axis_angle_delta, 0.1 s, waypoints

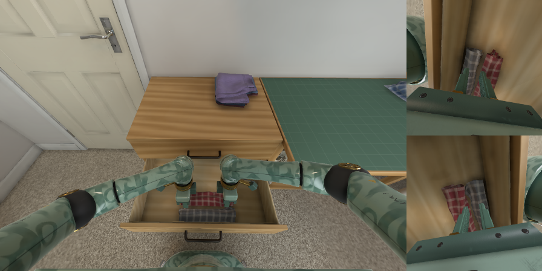R 359 -97 612, -25 0 -97, -97 1 25, 24. L 354 72 612, -25 0 -97, 97 -1 -25, 24. Base. Head 0 52. Camera 178 0 1282, 62 0 -78, 0 -100 0

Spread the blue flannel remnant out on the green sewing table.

right position: 0.5 0.0 4.0; rotation: 0.13 0.97 0.22 0.1; gripper: 2.7
left position: 0.5 0.3 3.9; rotation: 0.14 0.99 0.10 0.4; gripper: 2.7
base: 0.0 0.0 0.0
head: 0.0 0.1
